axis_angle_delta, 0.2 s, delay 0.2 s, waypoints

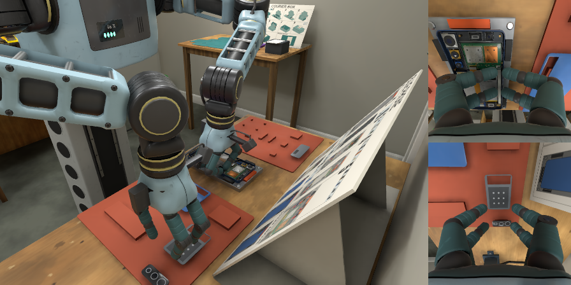R 427 -274 64, 0 0 -100, 97 -23 0, 39, tips 19 -28 131, 19 27 131, -19 27 131, -19 -28 131. L 382 -37 15, -9 2 -100, -21 -98 0, 5, tips 19 11 109, 19 -10 109, -19 -10 109, -19 10 109. Base. Camera 625 -497 405, -41 76 -51, 88 47 -2

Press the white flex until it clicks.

right position: 0.0 0.0 0.0; gripper: 3.8; thumb: 0.0 0.0 0.0; index: 0.0 0.0 0.0; middle: 0.0 0.0 0.0; ring: 0.0 0.0 0.0
left position: 0.0 0.0 0.4; rotation: 0.18 -0.43 0.89 0.6; thumb: 0.0 0.0 0.0; index: 0.0 0.0 0.0; middle: 0.0 -0.1 0.0; ring: 0.0 0.0 0.0
base: 0.0 0.0 0.0
